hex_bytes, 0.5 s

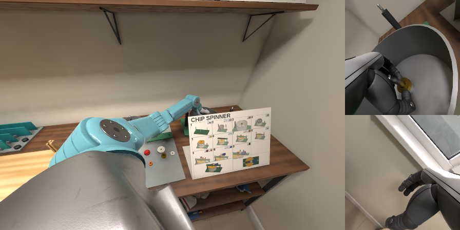R 518 294 -237, 0 100 0, 96 0 29, 60, tips 15 9 125, 24 84 126, 6 84 125. L 211 535 612, 0 100 -1, -86 0 -50, 13, tips 17 -27 107, 17 -66 108, 6 -44 65. Base. Head 58 38. Camera 577, 0 61 79, 100 0 0

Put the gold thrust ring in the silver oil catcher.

8008008008008008006068008008008008008008008008007FE7FD81C800800800D0980384780F7F079B81B800800800800800800800800
